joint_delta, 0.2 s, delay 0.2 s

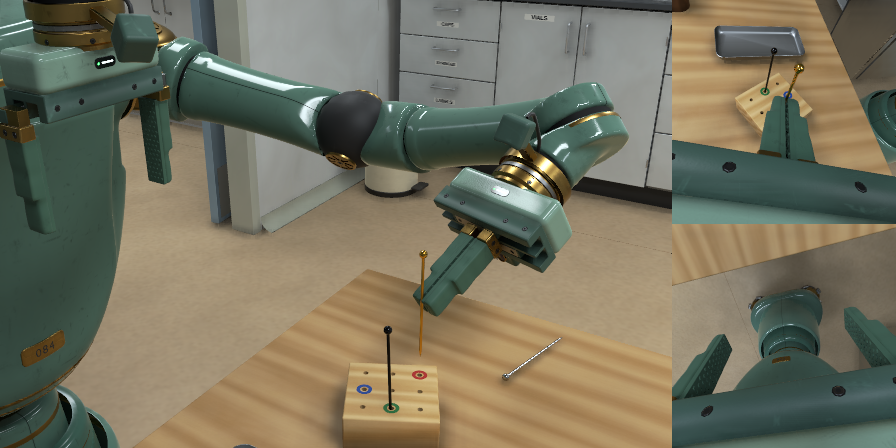R joints 136 25 -87 109 -97 117 -134, 407 -66 209, 0 0 -100, 0 -100 0, 110. L joints 90 15 -43 43 151 -128 -34, 632 83 106, -29 -79 -55, -94 34 0, 1. Torso joints 205. Camera 876 -425 430, -51 75 -41, 83 55 -2

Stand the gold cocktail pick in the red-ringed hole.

L496497503494498501492499
